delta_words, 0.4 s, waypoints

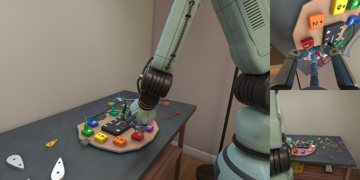R 14 302 556, -19 83 53, -27 -56 78, 2, tips 0 -7 143, 11 2 144, -9 2 144. Base. Camera 1143, 1 27 96, 100 -3 0

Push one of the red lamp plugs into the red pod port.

R open 20t501512492i464491470m533489473
